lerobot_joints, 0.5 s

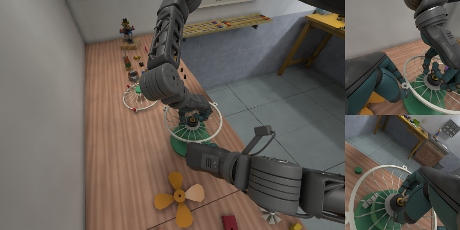R joints 61 11 -90 72 97 -94 -119, 394 1 136, 0 0 -100, -100 0 0, 44, tips 15 17 124, 24 76 125, 6 77 125, -10 40 66. L joints 6 44 -34 107 74 -43 8, 422 104 146, -27 -58 -77, -91 42 0, 4, tips 16 -34 124, 16 -61 125, 7 -45 63, -10 -42 56. Torso joints 485. Base. Camera 568 296 560, -21 -61 -76, -94 34 -1
{"right_j1.pos": 61.4, "right_j2.pos": 10.7, "right_j3.pos": -89.7, "right_j4.pos": 72.0, "right_j5.pos": 97.4, "right_j6.pos": -94.3, "right_j7.pos": -118.5, "right_grip.pos": 46, "right_thumb_x.pos": 14.7, "right_thumb_y.pos": 17.1, "right_thumb_z.pos": 124.2, "right_index_x.pos": 24.1, "right_index_y.pos": 75.8, "right_index_z.pos": 125.2, "right_middle_x.pos": 6.0, "right_middle_y.pos": 76.5, "right_middle_z.pos": 124.8, "right_ring_x.pos": -10.1, "right_ring_y.pos": 40.3, "right_ring_z.pos": 66.1, "left_j1.pos": 6.4, "left_j2.pos": 43.7, "left_j3.pos": -34.1, "left_j4.pos": 106.7, "left_j5.pos": 73.9, "left_j6.pos": -43.1, "left_j7.pos": 8.3, "left_grip.pos": 4, "left_thumb_x.pos": 15.5, "left_thumb_y.pos": -34.2, "left_thumb_z.pos": 123.9, "left_index_x.pos": 15.6, "left_index_y.pos": -61.3, "left_index_z.pos": 124.9, "left_middle_x.pos": 6.9, "left_middle_y.pos": -45.0, "left_middle_z.pos": 63.5, "left_ring_x.pos": -9.9, "left_ring_y.pos": -42.4, "left_ring_z.pos": 56.4, "t1.pos": 485.2, "forward.pos": 0.0, "left.pos": 0.0, "turn_left.pos": 0.0}

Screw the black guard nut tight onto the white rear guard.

{"right_j1.pos": 65.0, "right_j2.pos": 4.0, "right_j3.pos": -96.5, "right_j4.pos": 69.1, "right_j5.pos": 92.5, "right_j6.pos": -102.7, "right_j7.pos": -139.4, "right_grip.pos": 46, "right_thumb_x.pos": 14.8, "right_thumb_y.pos": 16.9, "right_thumb_z.pos": 124.3, "right_index_x.pos": 24.1, "right_index_y.pos": 75.8, "right_index_z.pos": 125.1, "right_middle_x.pos": 5.9, "right_middle_y.pos": 75.9, "right_middle_z.pos": 124.7, "right_ring_x.pos": -10.0, "right_ring_y.pos": 40.3, "right_ring_z.pos": 65.6, "left_j1.pos": 6.4, "left_j2.pos": 43.8, "left_j3.pos": -34.1, "left_j4.pos": 106.8, "left_j5.pos": 73.9, "left_j6.pos": -43.2, "left_j7.pos": 8.5, "left_grip.pos": 0, "left_thumb_x.pos": 16.3, "left_thumb_y.pos": -41.3, "left_thumb_z.pos": 121.8, "left_index_x.pos": 16.5, "left_index_y.pos": -55.1, "left_index_z.pos": 123.0, "left_middle_x.pos": 6.8, "left_middle_y.pos": -45.0, "left_middle_z.pos": 64.3, "left_ring_x.pos": -9.9, "left_ring_y.pos": -42.5, "left_ring_z.pos": 56.3, "t1.pos": 484.1, "forward.pos": -0.1, "left.pos": 0.0, "turn_left.pos": 0.0}
